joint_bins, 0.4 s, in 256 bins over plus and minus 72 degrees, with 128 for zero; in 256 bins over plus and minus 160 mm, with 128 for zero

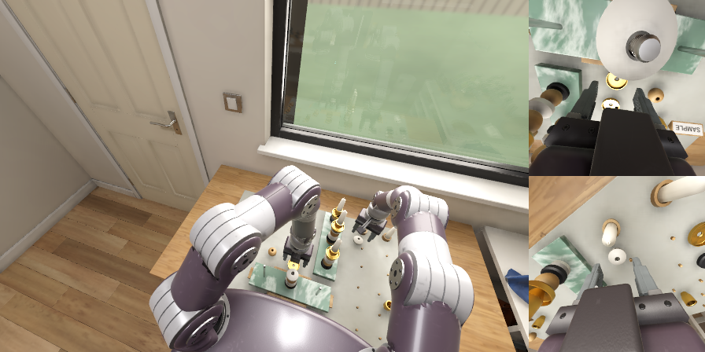R joints 4 68 15 61 0 36 17, 557 -226 79, 0 0 -100, -35 -94 0, 56. L joints -30 41 41 88 0 10 -152, 363 15 76, -1 0 -100, 3 100 0, 65. Torso joints 812. Base. Camera 19 24 907, 64 22 -74, 32 -95 0

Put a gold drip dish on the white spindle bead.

128 128 128 128 128 128 128 151 128 137 128 121 128 125 128 177 128 128 128 128
